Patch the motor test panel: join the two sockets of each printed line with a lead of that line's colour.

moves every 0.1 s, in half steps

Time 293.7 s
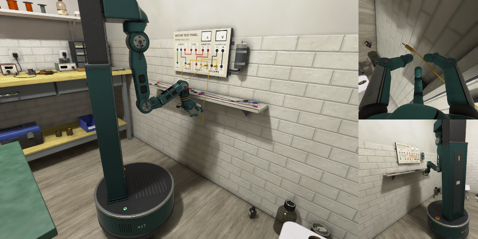C522 R532608556567563541552422535028t500478653i520511653m480511653e448581511

R499508502
hold
hold
hold
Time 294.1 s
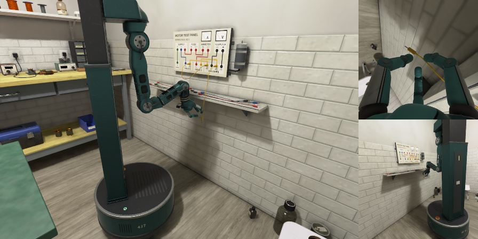C522 R532609556566564539555423533028t500478653i520511653m480511653e448581512

hold
hold
R507510504494500501500t500501500i499499500m501499500
R514522507486500503500t500503500i496498500m503498500
R524530511482500505500t500503499i496498498m504498498
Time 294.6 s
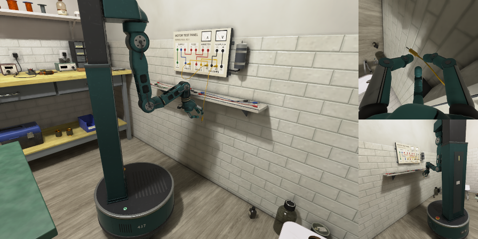C522 R534612557565567535556426538024t500480653i518510653m482510653e450581513

R529534514482500505500t500506497i492495496m508495496
R527532513486500503500t500501499i498499499m502499499
R520526510t500503499i495497498m504498499
R511514505t500505498i493496497m507496497
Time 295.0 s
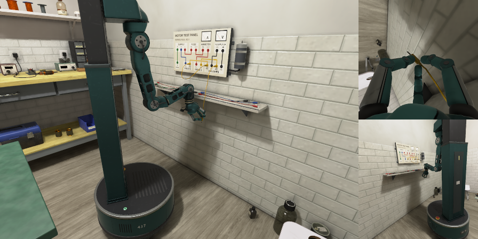C522 R539618559564571529557431543013t500484651i512507650m487507650e457580517

Rt500507497i491495495m509495495
R500500500t500497502i505503503m495503503
Rt500496502i503502502m498501502
Rt500500501i498499500m503498500
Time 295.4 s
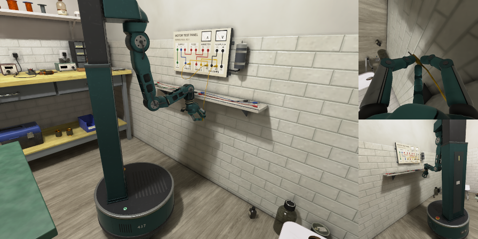C522 R540619559564571530557430543013t500484651i512507651m487507651e457579517

Rt500505498i493496496m508496496
Rt500499502i502501502m499501502
Rt500501502i505503502m496502502
hold
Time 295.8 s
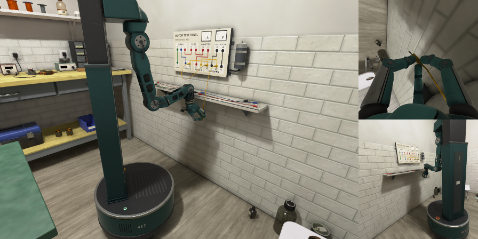C522 R540619559564571530557430543012t500486652i513508652m488507652e457579517

Rt500504500i502501501
Rt500505500
Rt500505500i501500500
Rt500505500
